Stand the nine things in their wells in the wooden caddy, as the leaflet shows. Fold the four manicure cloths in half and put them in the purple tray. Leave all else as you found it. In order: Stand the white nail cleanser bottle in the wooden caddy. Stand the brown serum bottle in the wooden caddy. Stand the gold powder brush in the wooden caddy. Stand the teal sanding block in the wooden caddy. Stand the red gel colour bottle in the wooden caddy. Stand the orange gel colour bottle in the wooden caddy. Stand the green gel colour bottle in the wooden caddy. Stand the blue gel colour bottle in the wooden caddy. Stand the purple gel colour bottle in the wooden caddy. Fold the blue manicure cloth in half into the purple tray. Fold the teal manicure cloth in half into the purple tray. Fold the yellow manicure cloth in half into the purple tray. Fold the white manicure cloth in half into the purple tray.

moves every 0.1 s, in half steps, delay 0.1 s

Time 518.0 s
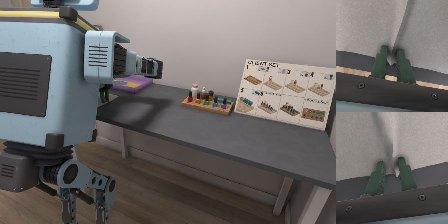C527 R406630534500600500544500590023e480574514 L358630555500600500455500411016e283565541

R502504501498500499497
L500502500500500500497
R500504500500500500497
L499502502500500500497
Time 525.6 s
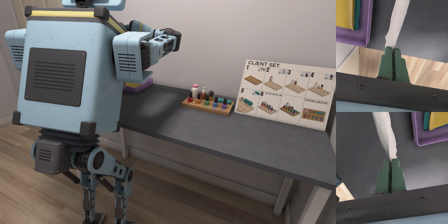C527 R429583553500600500547500588002e503541536 L382583576500600500453500412003e307543567

hold
hold
hold
R501500502 L501500502
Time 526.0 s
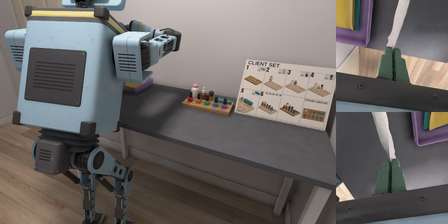C527 R429583553500600500547500588002e503541536 L382583576500600500453500412003e307543567

R507500519502496499500 L507500519502496499500
R517500538507494496500 L516500540507492496500
R525502561512496495500 L527502561512494493500
R531502577514498494500 L533500576514500494500
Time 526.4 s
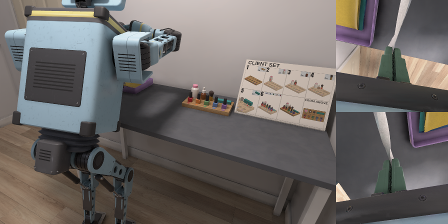C527 R432583559502600503544496590002e504540536 L384583582502600503456504410003e310544568

R533500582517500492500 L533500582516500494500
R534500580517500492500 L533500582517500492500
R532500579517500492500e500488500 L532502579517502492500e525498509
R533500577517502492500 L532500579517500492500e526496509
